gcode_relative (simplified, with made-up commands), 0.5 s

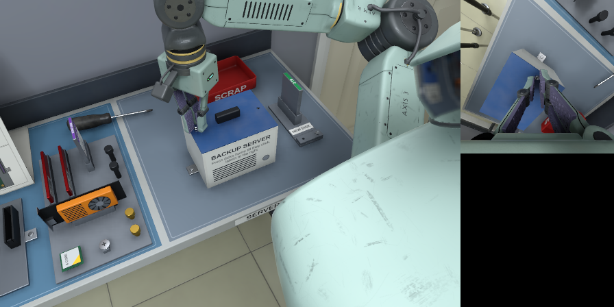R 579 122 132, 0 0 -100, 82 57 0, 8. Camera 104 249 611, 60 -24 -77, -42 -91 -4

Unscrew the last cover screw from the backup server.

G91 G1 X2.3 Y6.9 Z0.1 A0.0 B0.0 C63.8 S0.0
